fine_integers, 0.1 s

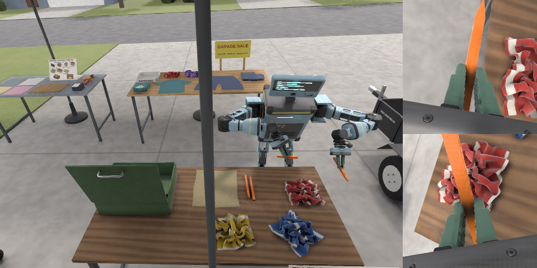R 478 -79 245, 42 45 -79, 50 -84 -21, 13. L 503 268 173, 64 -2 -77, -2 -100 1, 13. Base. Camera 1727 -515 1265, -83 -7 -56, -5 100 -5
47799,-7869,24497,-25992,-6144,-7680,1307,50323,26753,17344,29377,-200,10704,1275,0,0,0

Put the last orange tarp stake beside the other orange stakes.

47798,-7890,24505,-25986,-6142,-7680,830,50324,26735,17360,29380,-200,10707,16,1,-3342,0
